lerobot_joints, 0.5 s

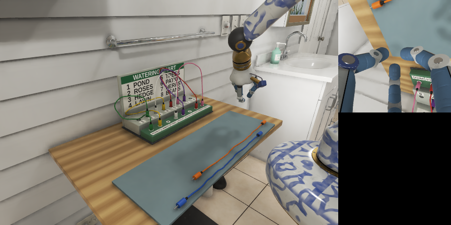R joints 15 12 26 125 -45 50 -12, 441 -57 151, 14 -44 -89, 62 74 -27, 20, tips 0 -18 146, 15 9 147, -15 9 147. Torso joints 516. Base. Camera -53 631 446, 76 -50 -42, -56 -83 -1
{"j1.pos": 14.8, "j2.pos": 11.7, "j3.pos": 25.8, "j4.pos": 125.3, "j5.pos": -44.7, "j6.pos": 49.8, "j7.pos": -11.6, "grip.pos": 14, "thumb_x.pos": 0.0, "thumb_y.pos": -18.0, "thumb_z.pos": 146.4, "index_x.pos": 15.3, "index_y.pos": 9.2, "index_z.pos": 146.7, "middle_x.pos": -15.4, "middle_y.pos": 9.0, "middle_z.pos": 146.7, "t1.pos": 516.3, "forward.pos": 0.0, "left.pos": 0.0, "turn_left.pos": 0.0}

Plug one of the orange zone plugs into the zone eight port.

{"j1.pos": 18.2, "j2.pos": 15.2, "j3.pos": 27.7, "j4.pos": 135.9, "j5.pos": -61.6, "j6.pos": 48.8, "j7.pos": -27.0, "grip.pos": 14, "thumb_x.pos": 0.0, "thumb_y.pos": -18.2, "thumb_z.pos": 146.4, "index_x.pos": 15.3, "index_y.pos": 9.1, "index_z.pos": 146.7, "middle_x.pos": -15.5, "middle_y.pos": 9.0, "middle_z.pos": 146.5, "t1.pos": 516.1, "forward.pos": 0.0, "left.pos": 0.0, "turn_left.pos": 0.0}
